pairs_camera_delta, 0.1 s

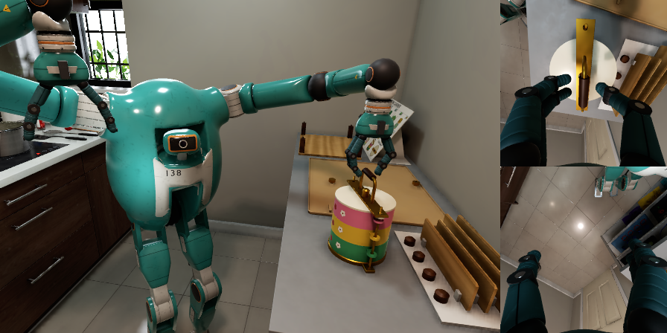R -360 -77 623, -3 93 36, 82 -18 54, 126, tips 0 -75 146, 12 74 147, -12 74 147. L 303 7 788, -2 94 34, 100 1 1, 36, tips 0 27 145, 12 -26 147, -12 -26 147. Base. Camera 519, 3 -93 -36

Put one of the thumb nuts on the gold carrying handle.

R: position x=+0 y=+0 z=+0 | L: position x=+0 y=-7 z=-3 grip=+1 thumb thumb_x=+0 thumb_y=+1 thumb_z=+0 index index_x=+0 index_y=-1 index_z=+0 middle middle_x=+0 middle_y=-1 middle_z=+0
